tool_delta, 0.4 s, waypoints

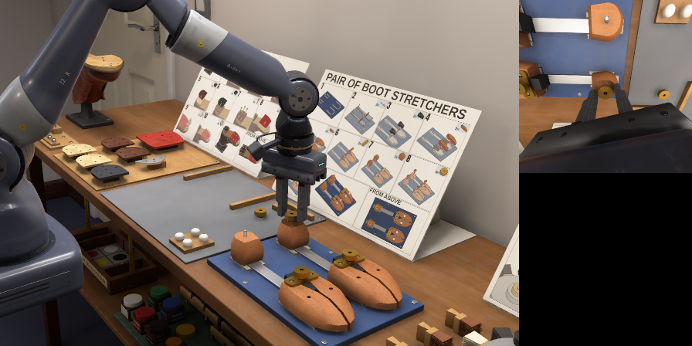R 69 502 1103, 0 100 0, -80 0 59, 33. Base. Camera 577, 1 36 93, 100 -2 0

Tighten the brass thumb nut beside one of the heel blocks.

R500500500499500395500
